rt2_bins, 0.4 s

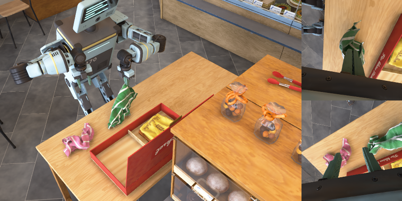R 318 -231 293, 0 0 -100, 27 96 0, 50. L 408 13 208, -1 -1 -100, 100 0 -1, 2. Base. Camera 1579 -834 1433, -54 48 -69, 68 73 -2

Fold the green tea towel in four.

0 128 128 128 128 128 128 140 129 127 137 128 128 128 252 128 128 128
